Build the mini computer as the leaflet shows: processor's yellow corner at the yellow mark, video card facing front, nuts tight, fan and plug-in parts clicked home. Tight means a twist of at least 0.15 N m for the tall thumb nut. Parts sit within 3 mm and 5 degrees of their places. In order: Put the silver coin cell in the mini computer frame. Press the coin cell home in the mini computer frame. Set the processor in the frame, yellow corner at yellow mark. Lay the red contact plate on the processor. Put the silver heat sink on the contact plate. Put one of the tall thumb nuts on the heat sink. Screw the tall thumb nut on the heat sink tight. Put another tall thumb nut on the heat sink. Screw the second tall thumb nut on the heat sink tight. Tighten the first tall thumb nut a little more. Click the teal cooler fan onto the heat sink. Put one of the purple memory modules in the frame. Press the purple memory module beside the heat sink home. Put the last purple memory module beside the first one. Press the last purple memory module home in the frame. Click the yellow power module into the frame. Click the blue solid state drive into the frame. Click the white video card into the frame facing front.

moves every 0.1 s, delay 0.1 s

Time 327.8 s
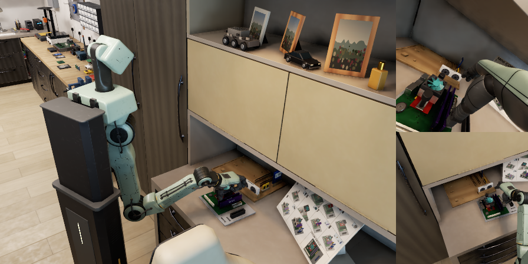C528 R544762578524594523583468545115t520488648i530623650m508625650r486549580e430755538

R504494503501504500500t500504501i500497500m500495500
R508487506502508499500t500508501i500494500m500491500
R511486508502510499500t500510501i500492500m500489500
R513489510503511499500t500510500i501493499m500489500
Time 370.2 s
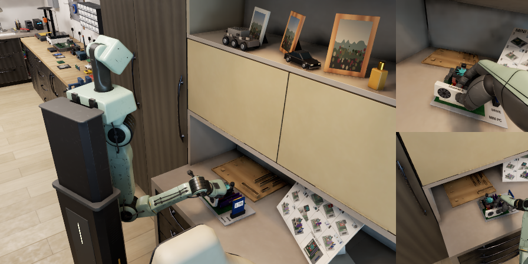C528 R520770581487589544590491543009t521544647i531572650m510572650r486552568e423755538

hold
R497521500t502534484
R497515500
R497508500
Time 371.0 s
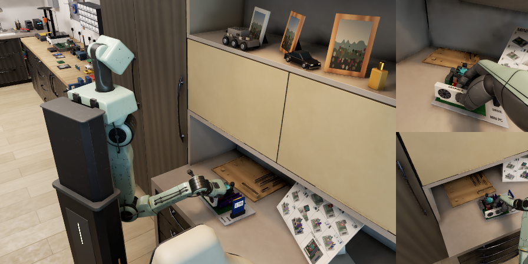C528 R519770581486589543590493544009t521544647i531572651m509572650r486552568e423755538

hold
R500498500
Rt504530487i497484494m498485493
Rt501511497i499494498m499495498
Rt500499500i500501500m501500500
Rm500501500
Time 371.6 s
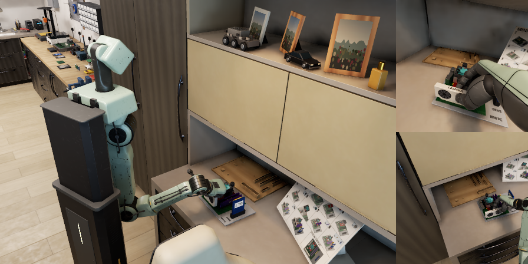C528 R519769581486589543590493544010t520542648i531571651m509572650r486552568e423755538

Ri500501500
Rt501500500m500501500
Rt501498499i500503499m500503499
Rt501497499i500504499m500503499
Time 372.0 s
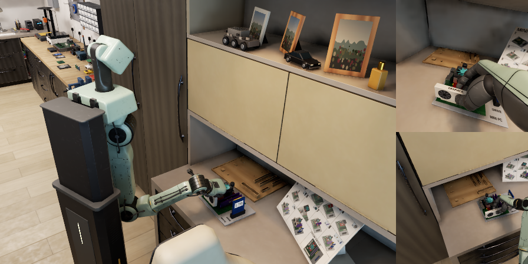C528 R519769581486589543590493544016t520540648i531574650m509575650r486552568e423755538

Ri500503500
R500501500t499499500m500500501r500498504
R500500500t499499501r500499506
R500494500i500499499m499499500r500499506
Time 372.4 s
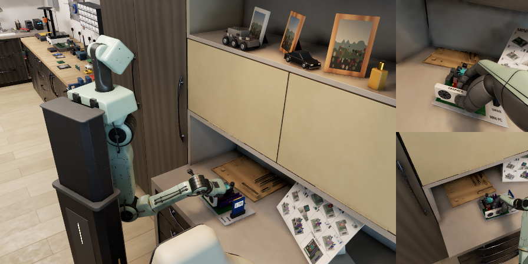C528 R519769581486589543590493544020t520537647i531577650m509577650r486551570e423755538

R500488500i500499500r500499506
R500486500m499500500r500498505
R500487500r500498504
R499492500
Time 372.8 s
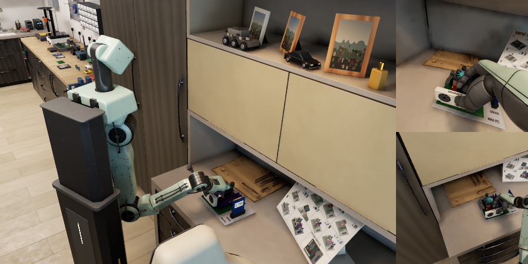C528 R519763581486589543590493544020t520537648i531576650m508576650r486549578e425755538

hold
R500500500r500500501
hold
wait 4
R502492497498499497500t500496501i500504500m500504500
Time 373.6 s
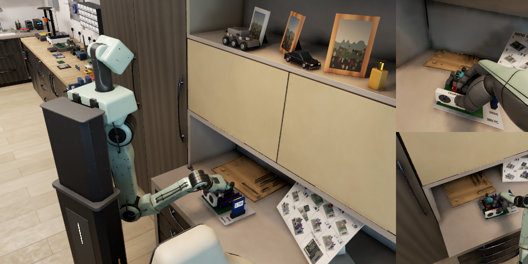C528 R519763581486589543590493544020t520537648i531576650m508576650r486548580e426755538

R503486495497498494500t500492501i500507500m500507500
R504485494496498492500t500489501i500510500m500510500
R504487493495498492500t500489500i500511500m500511500
R504488493495497491500t500489500i500511500m500511500
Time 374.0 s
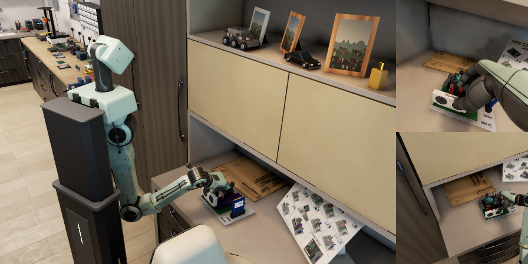C528 R520758579492592539588488546034t520529649i531583650m508583650r486548580e427755538

R504490493495497491500t500489500i500511500m500511500
R504492493495497492500t500489500i500511500m500511500
R504492493495496492500t500489500i500511500m500511500
R504493494495496491500t500490500i500509500m500509500
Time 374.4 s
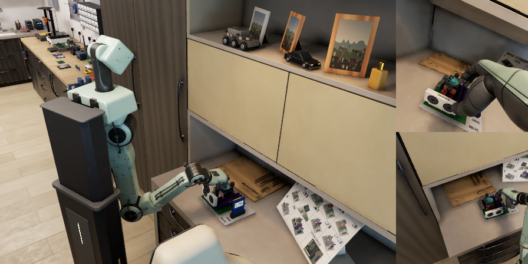C528 R523753575504595531583480552066t520514649i531599651m508599650r486548580e428755538

R504493494495496491500
R504494494495496492500
R504494493494496492500
R504494493494496492500
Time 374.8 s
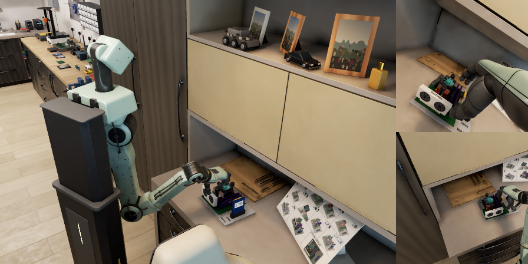C528 R525750572515596524577474559081t520506649i531606651m508606650r486548580e428755538

R504495493495495492500
R504496493495495493500
R504497493495494493500
R505498493495493493500
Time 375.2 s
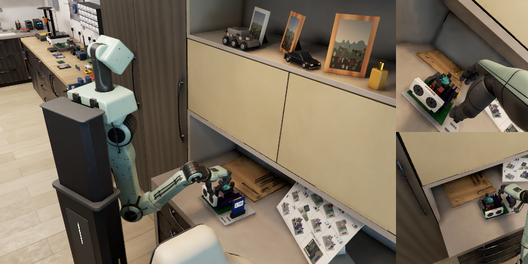C528 R528748569524595517569471566081t520506649i531606651m508606650r486548580e429755537

R505499493495493494500
R504501494495494495500
R504503495496495496500
R502503497498497498500
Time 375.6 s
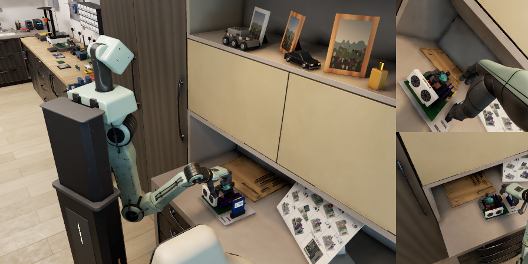C528 R530748566531594513559470575081t520506649i531606651m508606650r486548580e430755537

hold
hold
R500500500
hold
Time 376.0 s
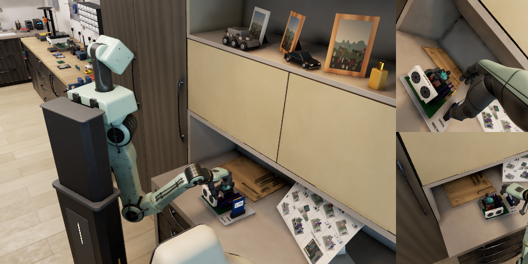C528 R530749565532594513557470576081t520506649i531606651m508606650r486548580e430755537

hold
hold
hold
hold
